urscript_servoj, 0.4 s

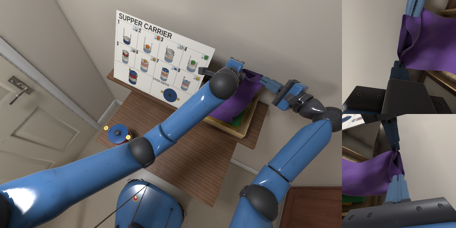R joints 16 51 62 67 -84 54, 779 -202 524, 49 81 -31, 54 -1 84, 2. L joints -29 49 76 -22 -71 -66, 776 -80 530, 84 -7 -53, -54 -1 -84, 2. Torso joints 841. Base. Camera 293 -51 1037, 36 17 -92, 47 -88 2
servoj([0.2760, 0.8909, 1.0759, 1.1726, -1.4580, 0.9473]) # right
rq_move(249) # right
servoj([-0.5043, 0.8606, 1.3248, -0.3778, -1.2443, -1.1590]) # left
rq_move(249) # left
set_torso([0.841])
set_base([0.000, 0.000, 0.0000])

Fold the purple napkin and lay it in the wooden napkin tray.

servoj([0.2738, 0.9236, 1.0785, 1.1615, -1.4610, 0.9711]) # right
rq_move(247) # right
servoj([-0.4980, 0.9021, 1.3086, -0.3680, -1.2626, -1.1726]) # left
rq_move(246) # left
